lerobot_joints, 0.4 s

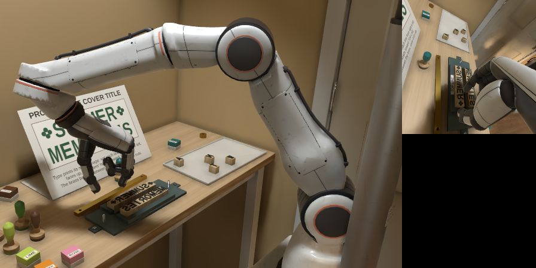R joints -33 26 83 -65 129 102, 519 196 81, -1 0 -100, -41 -91 0, 24, tips 21 34 176, 31 99 178, 1 61 105, -17 57 94, -31 56 85. Torso joints 372. Base. Camera -209 731 571, 60 -71 -37, -75 -66 5
{"j1.pos": -33.2, "j2.pos": 26.4, "j3.pos": 82.9, "j4.pos": -65.4, "j5.pos": 129.0, "j6.pos": 102.1, "grip.pos": 18, "thumb_x.pos": 21.4, "thumb_y.pos": 34.4, "thumb_z.pos": 176.3, "index_x.pos": 30.5, "index_y.pos": 99.0, "index_z.pos": 178.4, "middle_x.pos": 0.6, "middle_y.pos": 61.3, "middle_z.pos": 104.9, "ring_x.pos": -16.6, "ring_y.pos": 57.2, "ring_z.pos": 94.3, "little_x.pos": -31.0, "little_y.pos": 55.6, "little_z.pos": 84.8, "t1.pos": 371.9, "forward.pos": 0.0, "left.pos": 0.0, "turn_left.pos": 0.0}

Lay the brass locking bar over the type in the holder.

{"j1.pos": -35.9, "j2.pos": 15.0, "j3.pos": 98.7, "j4.pos": -64.7, "j5.pos": 99.0, "j6.pos": 89.8, "grip.pos": 17, "thumb_x.pos": 21.4, "thumb_y.pos": 34.7, "thumb_z.pos": 176.3, "index_x.pos": 29.3, "index_y.pos": 98.0, "index_z.pos": 178.3, "middle_x.pos": 0.3, "middle_y.pos": 61.5, "middle_z.pos": 105.8, "ring_x.pos": -16.2, "ring_y.pos": 57.4, "ring_z.pos": 94.1, "little_x.pos": -29.6, "little_y.pos": 55.5, "little_z.pos": 84.6, "t1.pos": 371.9, "forward.pos": -0.1, "left.pos": 0.1, "turn_left.pos": 0.0}
